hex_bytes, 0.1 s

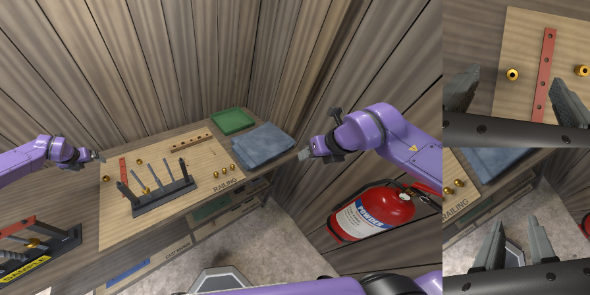R 285 369 318, -4 90 42, 100 0 8, 32. L -590 529 407, -20 90 38, 88 0 47, 94. Base. Head -5 46. Camera 684, 0 72 70, 100 0 0

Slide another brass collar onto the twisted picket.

800800800800800800A9C7A08008C6800800800498800800800800800
